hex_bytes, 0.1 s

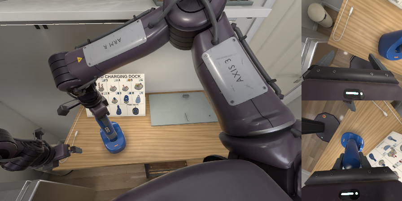R -212 424 263, -1 100 0, -73 -1 69, 46. L -386 544 142, -10 97 22, 92 0 40, 110. Base. Camera 679, 0 75 67, 100 0 0

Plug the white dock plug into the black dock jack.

800800807800800800AAC800800800800800800000800800800
